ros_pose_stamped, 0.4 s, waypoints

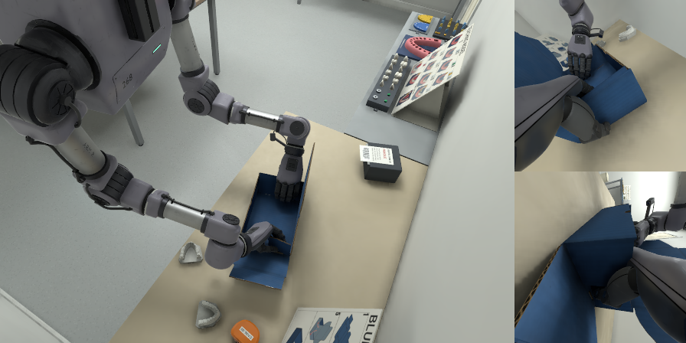R 427 -74 20, 69 9 -72, -5 100 7, 0, tips 13 40 123, 21 54 125, 5 52 126, -11 51 122, -29 53 109. L 396 131 22, 0 -11 -99, -5 99 -11, 29, tips 16 -30 123, 23 -73 125, 5 -74 125, -13 -77 122, -33 -70 109. Base. Camera 479 -512 944, -16 59 -79, 96 29 3
right_pose: {position: {x: 0.4271, y: -0.0744, z: 0.0200}, orientation: {x: -0.011, y: 0.928, z: 0.043, w: 0.371}}
right_gripper: {position: 0.0000}
right_thumb: {thumb_x: 0.0128, thumb_y: 0.0402, thumb_z: 0.1234}
right_index: {index_x: 0.0210, index_y: 0.0539, index_z: 0.1251}
right_middle: {middle_x: 0.0050, middle_y: 0.0519, middle_z: 0.1259}
right_ring: {ring_x: -0.0111, ring_y: 0.0510, ring_z: 0.1218}
right_little: {little_x: -0.0294, little_y: 0.0532, little_z: 0.1089}
left_pose: {position: {x: 0.3962, y: 0.1307, z: 0.0216}, orientation: {x: 0.026, y: -0.998, z: 0.055, w: 0.000}}
left_gripper: {position: 0.0289}
left_thumb: {thumb_x: 0.0160, thumb_y: -0.0295, thumb_z: 0.1228}
left_index: {index_x: 0.0228, index_y: -0.0731, index_z: 0.1252}
left_middle: {middle_x: 0.0050, middle_y: -0.0739, middle_z: 0.1247}
left_ring: {ring_x: -0.0135, ring_y: -0.0770, ring_z: 0.1219}
left_little: {little_x: -0.0328, little_y: -0.0698, little_z: 0.1094}
base: {forward: 0.0000, left: 0.0000, turn_left: 0.000}

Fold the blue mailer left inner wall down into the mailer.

right_pose: {position: {x: 0.4240, y: -0.0740, z: 0.0126}, orientation: {x: -0.013, y: 0.926, z: 0.044, w: 0.374}}
right_thumb: {thumb_x: 0.0172, thumb_y: 0.0582, thumb_z: 0.1165}
right_index: {index_x: 0.0199, index_y: 0.0441, index_z: 0.1212}
right_middle: {middle_x: 0.0050, middle_y: 0.0455, middle_z: 0.1230}
right_ring: {ring_x: -0.0112, ring_y: 0.0487, ring_z: 0.1208}
right_little: {little_x: -0.0292, little_y: 0.0533, little_z: 0.1089}
left_pose: {position: {x: 0.3976, y: 0.1350, z: 0.0188}, orientation: {x: 0.027, y: -0.998, z: 0.054, w: -0.001}}
left_gripper: {position: 0.0092}
left_thumb: {thumb_x: 0.0160, thumb_y: -0.0419, thumb_z: 0.1197}
left_index: {index_x: 0.0218, index_y: -0.0616, index_z: 0.1231}
left_middle: {middle_x: 0.0050, middle_y: -0.0669, middle_z: 0.1237}
left_ring: {ring_x: -0.0135, ring_y: -0.0740, ring_z: 0.1209}
left_little: {little_x: -0.0328, little_y: -0.0678, little_z: 0.1094}
base: {forward: 0.0002, left: -0.0001, turn_left: 0.000}
